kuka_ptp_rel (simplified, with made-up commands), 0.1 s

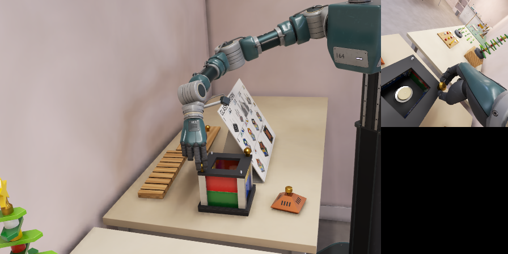R joints 72 31 -82 66 94 -48 -30, 667 -61 162, 0 1 -100, 54 84 1, 21, tips 15 29 124, 24 66 125, 6 64 126, -10 40 66, -21 39 59. Torso joints 818. Base. Camera 1222 891 714, -45 -81 -36, -85 51 -9

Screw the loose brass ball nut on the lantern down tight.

PTP_REL {A1 -0.29, A2 -2.83, A3 2.42, A4 -6.24, A5 3.94, A6 -6.08, A7 -12.99}
GRIP(17.1)
SET_index({index_x 0.1, index_y 4.3, index_z 0.1})
